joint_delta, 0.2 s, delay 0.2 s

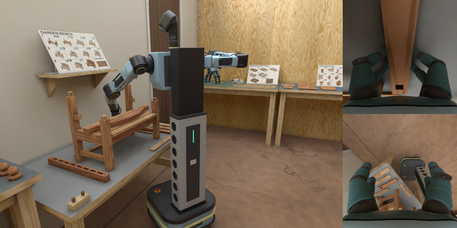R joints 91 130 -80 134 -83 98 4, 218 -469 411, 0 0 -100, -100 0 0, 112, tips 19 -66 131, 19 66 131, -19 66 131, -19 -66 131. L joints 44 35 -77 55 -114 57 55, 482 297 19, 0 0 -100, 85 53 0, 43, tips 19 29 131, 19 -30 131, -19 -30 131, -19 29 131. Torso joints 716. Base. Camera -1186 731 648, 84 -48 -27, -50 -87 -3

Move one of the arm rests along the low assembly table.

R500501500501500500500500t500500500i500500500m500500500r500500500 L542606516636496559531485t500475492i500539483m500539483r500462484 B500500500
